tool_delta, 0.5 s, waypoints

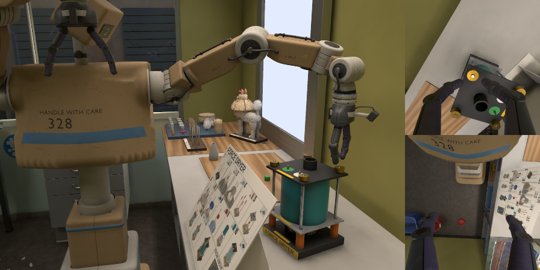R -287 52 823, 0 100 0, 99 0 17, 126, tips 0 -74 146, 0 74 147. L 371 306 899, 0 100 0, -65 0 -76, 34, tips 0 25 146, 0 -25 146. Base. Camera 576, 0 26 97, 100 2 0

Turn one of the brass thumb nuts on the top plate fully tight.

R500500500500500500500 L465485485500499420504t500502500i500498500 B501500500
